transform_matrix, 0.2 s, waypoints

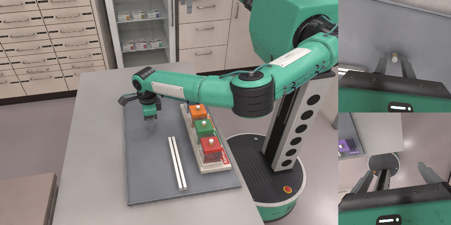R 416 -269 316, 0 0 -100, 0 -100 0, 110. L 664 173 31, 0 0 -100, -2 -100 0, 32. Base. Camera 709 896 716, -12 -74 -66, -98 19 -3
right matrix: 1.000 0.000 -0.002 0.416 0.000 -1.000 0.001 -0.269 -0.002 -0.001 -1.000 0.316; gripper: 0.110
left matrix: 1.000 -0.025 -0.002 0.664 -0.025 -1.000 0.003 0.173 -0.002 -0.003 -1.000 0.031; gripper: 0.032
base: 0.000 0.000 0.000

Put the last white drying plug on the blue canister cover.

right matrix: 1.000 0.000 -0.001 0.416 0.000 -1.000 0.000 -0.268 -0.001 0.000 -1.000 0.316
left matrix: 0.999 -0.035 -0.002 0.664 -0.035 -0.999 -0.004 0.173 -0.002 0.004 -1.000 0.031; gripper: 0.009
